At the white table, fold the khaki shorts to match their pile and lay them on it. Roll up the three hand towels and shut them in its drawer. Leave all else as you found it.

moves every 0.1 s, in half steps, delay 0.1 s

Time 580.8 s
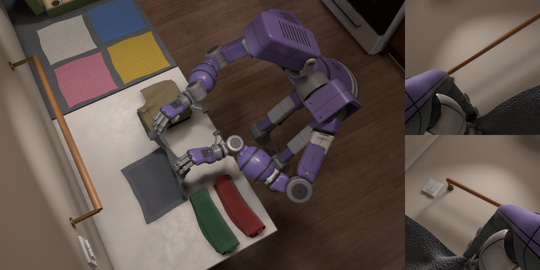C564 R463858426443557440458418462000t514539624i520555626m504553628r487547622e522879530 L482858389423554467548584525000t514460625i522447626m504450627r487453622e593861367

R546562522500506500500 L546560525501500497500e533522502
R547560524502506499500 L547558524501500497500e534524504
R547560524502506499500 L547560524e534526508
R547560524499506498500 L546560525502500499500e536524510
R544556523499506498500 L544558523e534522511
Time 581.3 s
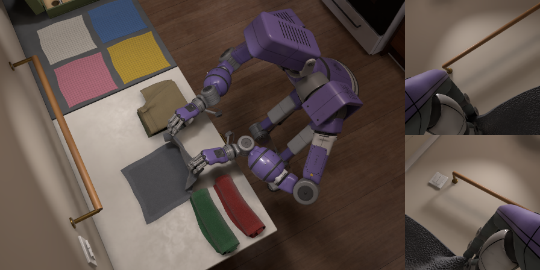C564 R474872431441558443455418464000t514539624i520555626m504553628r487547622e540890535 L494872395423556468549583526000t514460625i522447626m504450627r487453622e602867369

R547558524502506499500 L544558523501500497500
R541550521502506499500 L541550521501500497500
R533540517500506500500 L533538517
R522530512 L523530513
R516522509502504499500 L517522508
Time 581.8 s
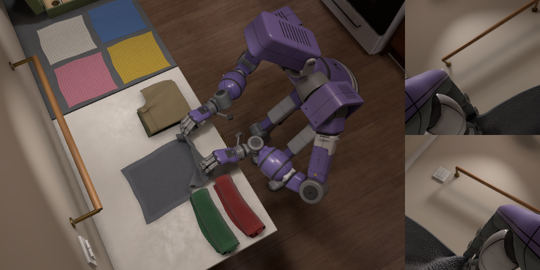C564 R486886437439558447453419466000t514539624i520555626m504553628r487547622e559895537 L505886401424557468550582526000t514460625i522447626m504450627r487453622e609872372

R508510504502502499500 L508510504
L503504501
hold
hold
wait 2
B497500500
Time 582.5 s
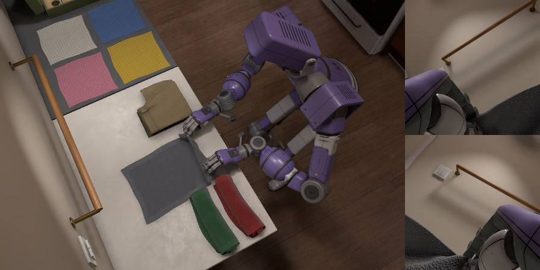C564 R487887438438559447452419466000t514539624i520555626m504553628r487547622e561895537 L506888402424557468551582527000t514460625i522447626m504450627r487453622e610873372

B486499500
B471498500
L507496503500500500500 B456497501
B447496501
L503498501 B443496501
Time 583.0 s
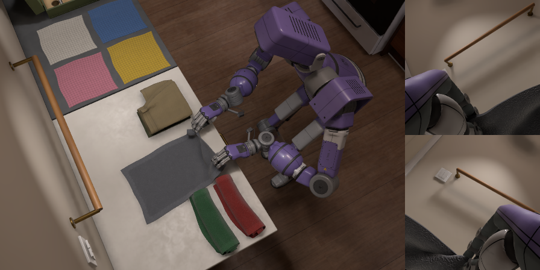C564 R501888446439559447452419466000t514539624i520555626m504553628r487547622e575895546 L520888410425557468551582527000t514460625i522447626m504450627r487453622e625873381

R501500502 B448497501
B458498501
B472498500
hold
hold
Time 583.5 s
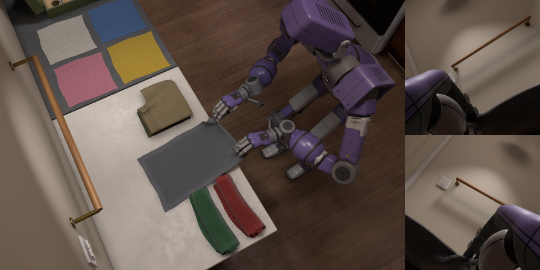C564 R518887457438558447453419466000t514539624i520555626m504553628r487547622e592895556 L538887421424557468550582527000t514460625i522447626m504450627r487453622e641873391

hold
hold
hold
hold
hold
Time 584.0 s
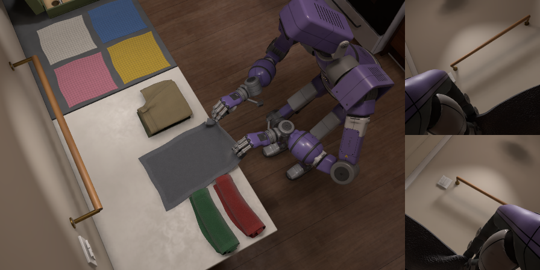C564 R517888456439559447452419466000t514539624i520555626m504553628r487547622e591895555 L536887420425557468551582527000t514460625i522447626m504450627r487453622e641873391

hold
R503506501500502500500 L501506502
R504516502500504500500 L504516502
R505524504500506500500 L505524504
R508530504500508500500 L506530506
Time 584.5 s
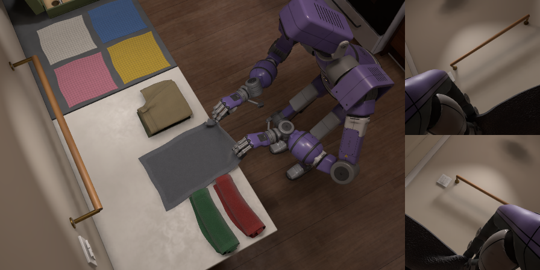C564 R518891457437559449451419467000t514539624i520555626m504553628r487547622e596896554 L537891421424557468551582527000t514460625i522447626m504450627r487453622e641874392

R509534506500508500500 L507534507501500497500
R509534506500508500500e545504482 L509536506
R508532504500508500500e535502484 L506532506502502499500
R507528503500506500500e527502487 L505528504
R504520502500504500500e519502492 L505520504
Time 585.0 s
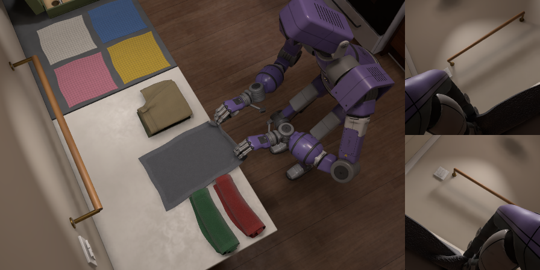C564 R520900458434559453449419470000t514539624i520555626m504553628r487547622e607898549 L539900422425558469552581527000t514460625i522447626m504450627r487453622e643876394

R502514503500504500500e509500496 L504512502
L501506502
hold
R500500500
hold
Rt507542477m502481489 Lt507458475i497525487
R501500502501506502500t505528486i499485492m501491493r499507501 L503500501497498499500t505471485i498514493m500505495r499492501
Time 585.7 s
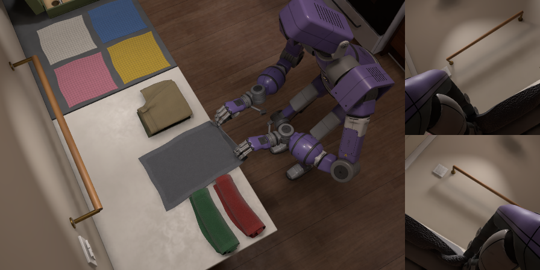C564 R520901458433559454449419471000t514539624i520555626m503553628r487547622e608898548 L539901422425558469552581527000t514460625i522447626m504450627r487453622e643877394

R507498503502512503500t502501498i500506499m500510497r499517502e522500486 L507498503496494501500t502501497i499489500m499489498r499479502
R516500509502510503500t502480500i501521500m501521497r499526501e516498502 L516500509t501523500i499478499m500477499r498470501
R522500514t502474501i502521500m500522498r500524500e504496524 L523502513499498498500t501528500i500479499r500480500
R521496510504502495500t501476500i501517499r501513498e487496531 L522496512502500492500i500483499m501482500r502492498
R514490507509502484500t500490500i500506500m500506500r501506498e471498524 L515490504508500483500t500509500i500494500m500492500r502496498
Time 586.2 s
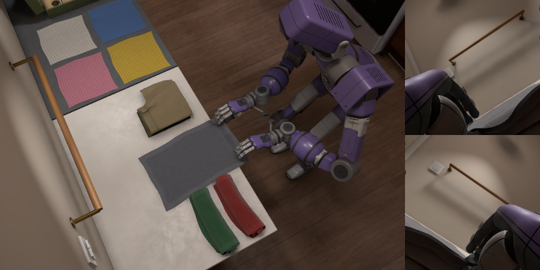C564 R524901460430558459448419473039t515521625i521575626m504575625r486574623e610897551 L543901424426558466552581527038t515480624i521426625m504428625r486425623e645878395

R507484503513500477500t500498500i500501500r501502499e456498517 L506484501513500477500t500501500
R501480497514500474500t500501500i500499500e444500506 L500480500514500474500
R497472492513500472500 L495472496514500474500
R493468490513500472500 L493468493514500474500
R488462486514498474500 L486460490514500474500e466472477
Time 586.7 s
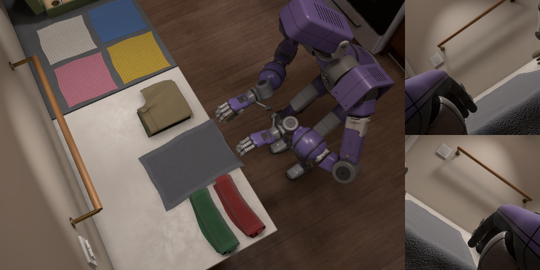C564 R525896460444576467432436465047t515516624i521578625m504578625r487578622e596897550 L544896424441577473568564536047t515484624i521423625m504422625r488422621e642873391

R484464484514498474500 L482462488514500474500e459470479
R482468483513500477500 L480468485513500477500e463472484
R481474482513500477500 L478474486512500478500e465474487
R478484481512500478500e437484453 L476484485510500479500e466478492
R475494481509500482500e433480468 L474494483509500482500e469482494
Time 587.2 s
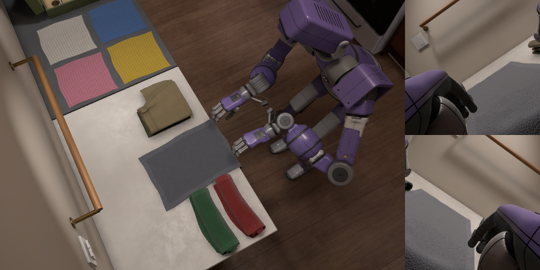C564 R521888456464590477420457458046t515516624i521578625m504577625r487578622e579895536 L540888421460590483580543542046t515484624i521423625m504422625r488422621e632866387

R469498480509500482500e439478466 L469498480509500482500e471482496
R466498477508500483500e442474467 L466498477510500483500e469482497
R461496473509500484500e438468469 L461496473509500484500e467482498
R459498475509500484500e446468469 L461498473507500486500e467482501
R458496473507500486500e449466471 L458498473508500487500
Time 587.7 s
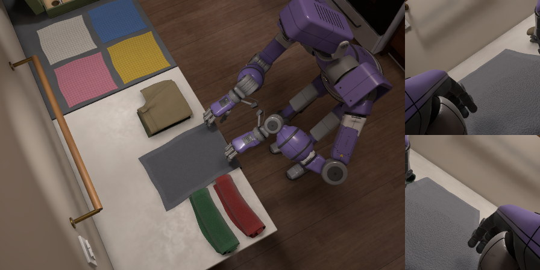C564 R513888451479597485415474455046t515516624i521578625m504578625r487578622e563888528 L531888416476597491586526545046t515484624i521423625m504422625r488422621e623861386

R458498473506500487500e448462477 L458500473508500487500
R457500476505500489500e456464477 L458498473507500488500
R458500477505500489500e458464477 L459498475505500489500
R463500477504500492500e461464481 L463502477504500492500
R464502476504500492500e468466481 L466504477504500492500
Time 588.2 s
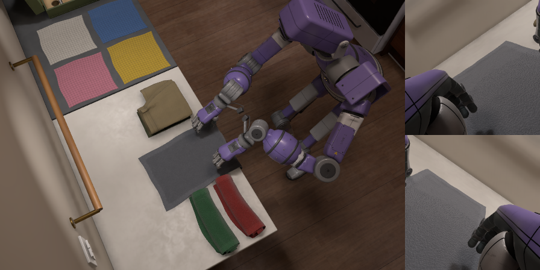C564 R502888444490599491412487454046t515516624i521578625m504578625r487578622e551878522 L520888409487599497588513546046t515484624i521423625m504422625r488422621e614857388

R464508476504500492500e471466481 L466508477504500492500
R466512477504500492500e472466483 L463510477503500493500
R465514480503500493500e479472483 L464514478503500493500
R465516480503500493500 L467516479503500493500
R465518480501500494500 L467520479503500493500
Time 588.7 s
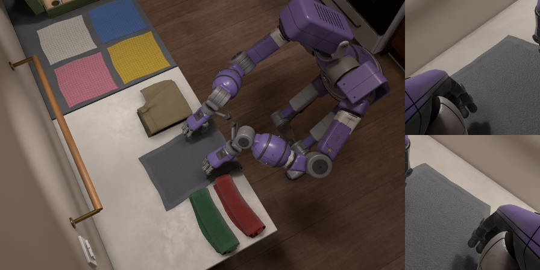C564 R493891438497600495412495454046t515516624i521578625m504578626r487578622e544870516 L511890403494600501589505546046t515484624i521423625m504422625r488422621e606855391

R467520479501500494500 L467522479502500496500
R472518483502500496500 L472518483502498496500
R476514485 L477516484
R483512490500500500500 L483512490
R488510493 L488508493500500500500
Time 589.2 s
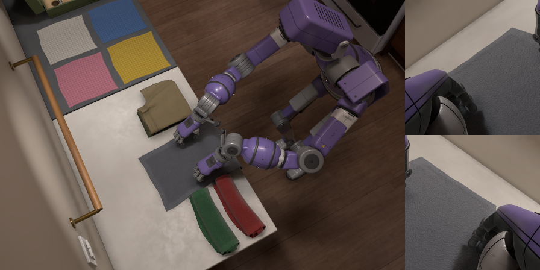C564 R485895434502600497411500453046t515516624i521578625m504578625r487578622e543865509 L504895398498600503588500547046t515484624i521423625m504422625r488422621e600854396

hold
hold
hold
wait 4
R501500497
hold
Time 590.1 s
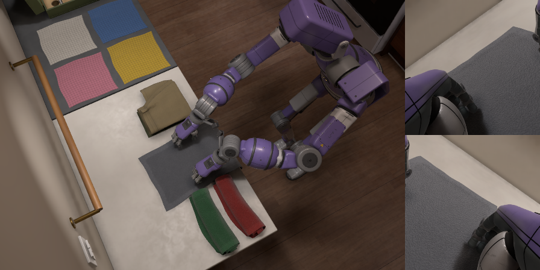C564 R484896433501600497411500454046t515516624i521578625m504578625r487578622e543865509 L503896398498600503589500547046t515484624i521423625m504422625r488422621e600854396

hold
hold
R500506500 L500506500
R500512500 L500512500
R500516500 L500516500
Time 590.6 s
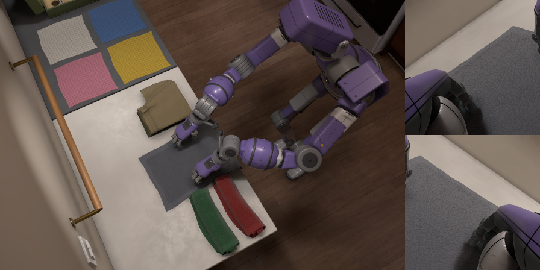C564 R484898433501600497411500453046t515516624i521578625m504578626r487578622e543865509 L502898398498600503589500546046t515484624i521423625m504422625r488422621e600854396

R500516500 L500516500
R501516502 L500516500
R501514502 L500514500
R498508501 L500510500
hold
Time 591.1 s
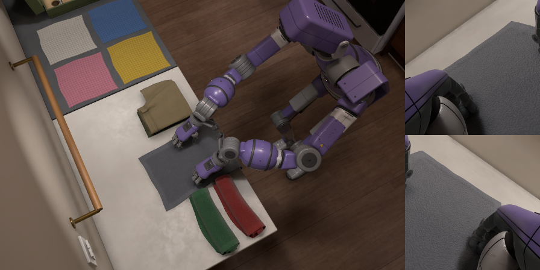C564 R484901433501600497411500453046t515516624i521577625m504577625r487578622e544866509 L502901398498600503589500547046t515484624i521423625m504422625r488422621e600855397

hold
R498504501 L498504501500502500500m500501500
R497502502502502499500t499501501 L496504501
R496502505502504499500 L492502503502504499500t500499500
R494504506500506500500 L489502505502504499500
R493504507500506500500 L486504504500506500500
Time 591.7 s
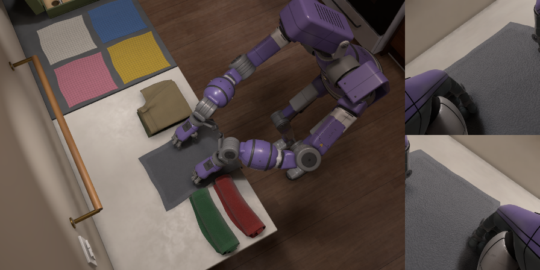C564 R484901433501600497411500455046t515516625i521577625m504577625r487578622e544866509 L501901398498600503590500545046t515484624i521423625m504424625r488422621e599855398

R493502507499506498500 L486502504500506500500m500499501
R493502507500506500500 L488502503500504500500i501499500
R493504507500504500500t499500499 L488502503500504500500m500498501
R496504505500502500500 L491504501
R497502502500502500500 L494504502500502500500t501499500
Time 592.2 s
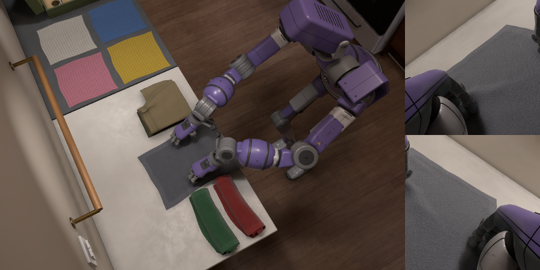C564 R482901435501600497409500459046t515517625i521577625m504577625r487578622e544866509 L498901399498600503591500541046t515484624i521423625m504424625r488422621e596854400

hold
Lm500497500
Rm500501500
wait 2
R493492497500494500500 L500492500500494500500i499500501
R488480496500490500500 L501480502500488500500
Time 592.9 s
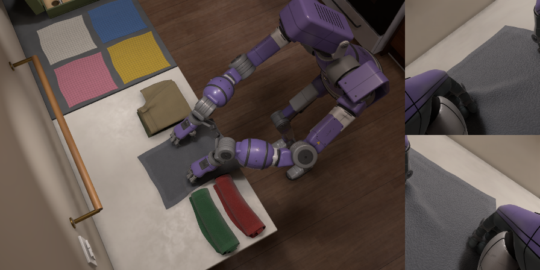C564 R482901435501600497409500459046t515516624i521577625m504577625r487578622e544866509 L498901399498600503591500541046t515484624i522422625m504422625r488422621e596854400

R492470498500490500500t501500500 L505470504500490500500i499500500m500500501
R504468502498492501500 L514468507498494501500m500501500
R523470513497496507500 L531470513497498507500i500500499m500502500e530500473
R542474523495500511500 L544474523495500511500
R556476530491500516500 L557478531493500514500t500501500
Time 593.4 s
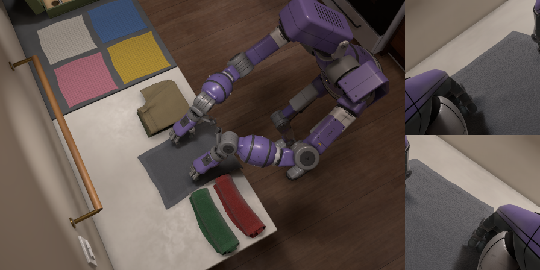C564 R483893436498600496412496453046t515516624i521577625m504578625r487578622e543867514 L502893401495600501589504546046t515483624i520423625m504422626r488422621e602854395

R565482536490500517500 L562482535492500517500
R567488535491500518500e526546564 L564486534491500518500
R566494533491500518500e527540561 L563494533491500518500
R563500533489500519500 L561500534489500519500
R560502532489500519500 L560502532489500519500e554520488
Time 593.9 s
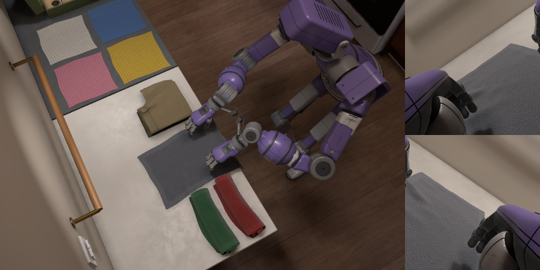C564 R500889445481597486414477455046t515516624i521577625m504578625r487578622e551880531 L518889410478597493586523545046t515484624i521423625m504423626r488422621e618861389

R563504533488500522500 L561504534488500522500
R563504533488500525500 L563506533487500523500
R556506530488500525500 L557506531487500523500
R551506529488500525500 L552506528485500524500
R544508523487500523500e546516551 L542506523486500526500
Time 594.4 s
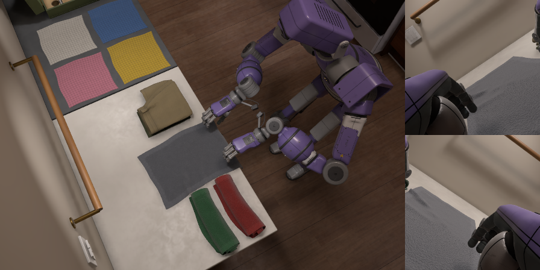C564 R515889453460588475422453459046t515516624i521577625m504578625r487578622e565888546 L534890418457588481578546541046t515484624i521422625m504423626r488422621e633868388

R537510519487500523500e543512546 L535510520488500525500
R529514514488500525500e543512539 L527514515487500523500
R523520513488500525500e546512536 L524520510487500523500
R521526513488500525500e548510533 L521526510487500523500e531518513
R518532509487500523500e547508526 L518530509487500523500e524516515
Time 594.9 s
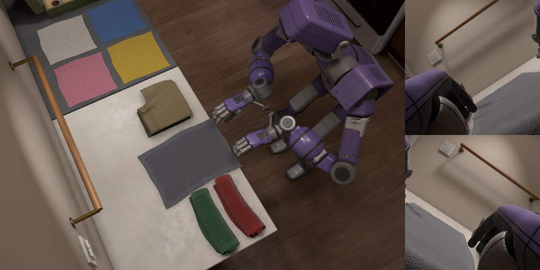C564 R523892457442573465435432466046t515516624i521577625m504578625r487578622e577891557 L542893422438574472565568534046t515484624i521422625m504423626r488422621e643874392

R513532506487500521500e538506518 L513530508488500522500
R508528504491500518500 L509526506491500518500
R504520502494500513500 L504520502493500512500
R503514501496500508500 L503516501496500508500
R501506502498500504500
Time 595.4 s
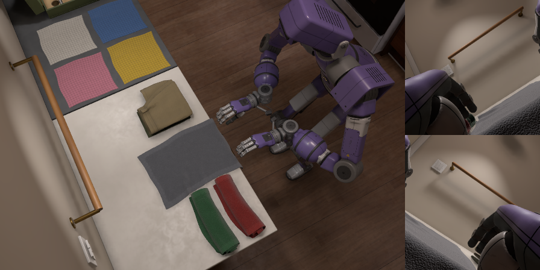C564 R525899458431559459447420472046t515516624i521577625m504578625r487578622e584892560 L544899423427559466553580528046t515484624i521422625m504423626r488422621e646878395

L500502500
R500500500
hold
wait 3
L499500498
hold
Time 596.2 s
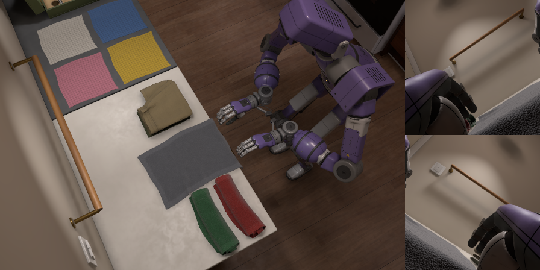C564 R526899458430559459448419472046t515516624i521577625m504578625r487578622e584892560 L544899423427559466552581528046t515484624i521422625m504423626r488422621e646878395

hold
hold
R499506498498500504500t500494500i500506500m500506500r500506500 L499504498498500504500t500506500i500494500m500494500r500494500
R498512497497500507500t500491500i500509500m500508500r500509500 L498510497496500508500t500509500i500491500m500491500r500491500
R498518494495500511500m500507500 L497518495495500511500
R497520495493500512500 L497520495493500512500
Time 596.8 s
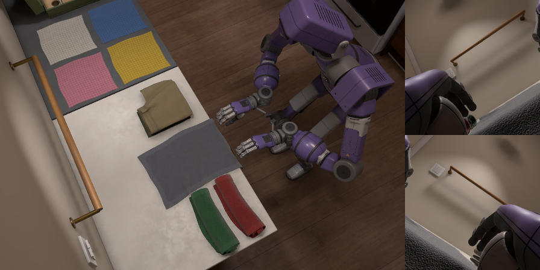C564 R525901458428556459451417474059t515510624i521584625m504584625r487584622e585893559 L543901423425556464549583526059t515490624i521416625m504416626r488415621e646879396

R496522493493500512500 L496522493493500512500
R490522492495500511500 L493522493495500511500
R487520492496500508500 L487522492496500508500
R487518492496500508500 L484520494496502508500
R484516491 L483516492
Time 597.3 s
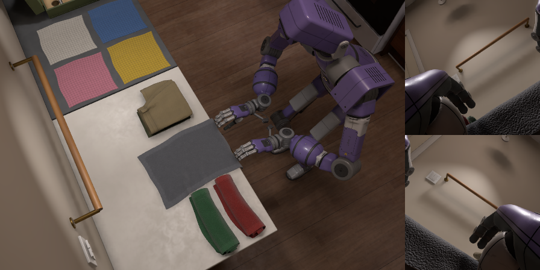C564 R523906456423546456459411478063t515508624i521586625m504586625r487586622e583894556 L541906421420546462541589521064t515493624i521414625m504414626r488413621e644881399

R481514489498500504500 L481512489498500504500
R478508488 L479508487
R475504488 L477504487
R475502488 L477502487
R478500488 L478500488
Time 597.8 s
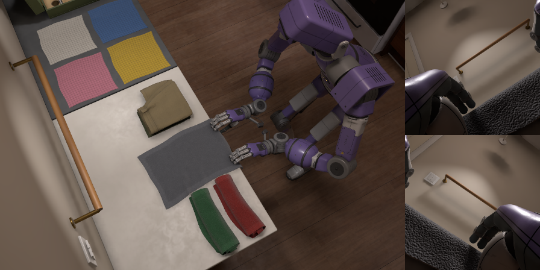C564 R517908453422544455461410480063t515508624i521586625m504586625r487586622e580894551 L535908418419544461539590520064t515493624i521414625m504414626r488413621e641882400

R486494493 L484492491
R493484497 L493484497e494492492
R501480502 L503480501e499490488
R507478503 L507478503
R511478505 L511478505
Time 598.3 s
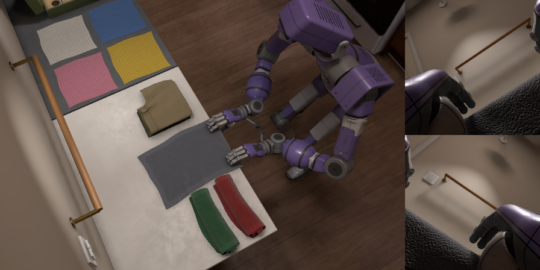C564 R515905452422544455461410479063t515507624i521586625m504586625r487586622e580894551 L533905416419544461539590520064t515493624i521414625m504414626r488413621e640880399

R512478507 L512478507
R509482506501500497500 L511482505502500499500
R508486504 L508486504
R507488503 L505488504
R504492502502500499500 L504492502501500497500
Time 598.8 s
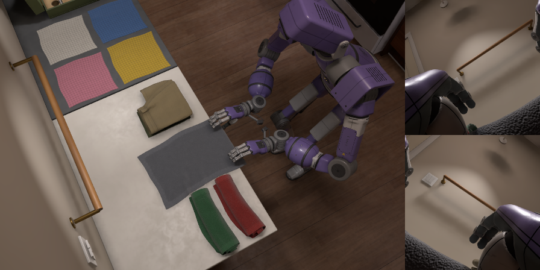C564 R517900453423545455460411479064t515507624i521586625m504586625r487586622e581894553 L536900418419545462540589521064t515493624i521414625m504414626r488413621e642879397

hold
L500500500500500500500
hold
hold
hold
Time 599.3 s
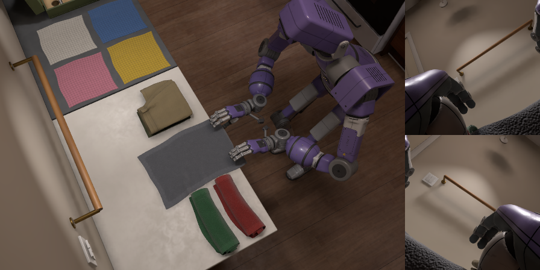C564 R518900453423546456460411479064t515507624i521586625m504586625r487586622e581894554 L536900418419545462540589521064t515493624i521414625m504414626r488413621e642879397

R504500502t500506500i500495500m500496500r500496500 L504500502t500494500i500505500m500505500r500505500
R508500504t500507500i500494500m500495500r500495500 L508500504i500506500
R511500505m500495500r500495500 L511500505t500494500m500505500r500505500
R511500505t500505500i500495500m500495500r500495500 L511500505501500497500t500495500i500505500m500505500r500505500
R511498505501500497500t500504500i500495500m500495500r500495500 L511500505i500505500m500505500r500505500
R509498503t500504500i500495500m500495500r500495500 L509498506t500496500i500505500m500505500r500505500
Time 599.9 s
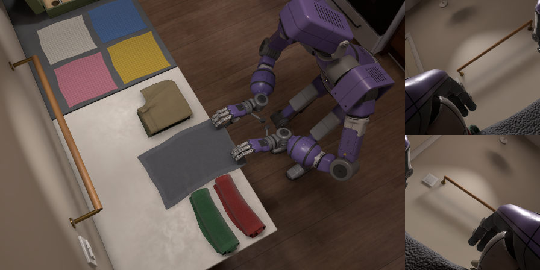C564 R520900454423546456459411478049t515515624i521579625m504579625r487580622e583894555 L538900419420546462541589521049t515485624i521421625m504421626r488420621e644879397

R508498504t500503500i500495500m500495500r500495500 L509498506t499496500i500505500m500505500r500505500
R509500506t500504500i500495500m500495500r500495500 L508498504502500499500i500504500m500506500r500505500
R508500504502500499500i500496500m500495500r500495500 L507500503t500496500i500504500m500506500r500505500
R504502502t500504500i500496500m500495500r500495500 Lt500496500i500504500m500506500r500505500
R500502500501500497500t500504500i500496500m500495500r500495500 L503504501501500497500t500496500i501504500m500506500r500505500
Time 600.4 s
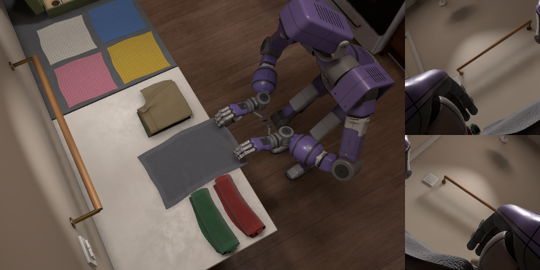C564 R522899455424548456458412478036t515520624i521572625m504571625r487572622e584894556 L540899420420547462542588522036t515480624i520428625m504430626r488428621e645879397

R500502500i500496500m500495500r500495500 Lt500496500i501504500m500506500r500505500
R503502501501500497500t500504500i500496500m500495500r500495500 L503502501501500497500t500496500i500504500m500506500r500505500
Rt499504500i500496500m500495500r500495500 L503502501t500496500i500504500m500506500r500505500
R503502501502500499500t499504500i500496500m500495500r500495500 L501502502502500499500t500495500i500504500m500506500r500505500
R503504501502500499500t500504500i500496500m500495500r500495500 L501504502503500498500t500495500i500504500m500506500r500505500
